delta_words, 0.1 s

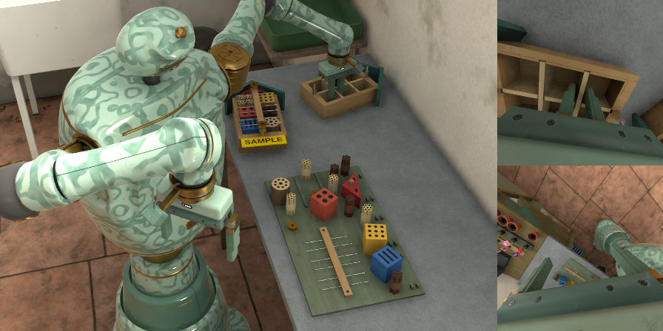R -96 806 712, 0 100 1, -91 -1 41, 110. L 254 1217 1693, 0 100 0, -89 0 -46, 19. Base. Camera 1262, -1 67 74, 100 2 0

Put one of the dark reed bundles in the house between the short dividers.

R right 0 L left 1 up 19 near 1 B500500500
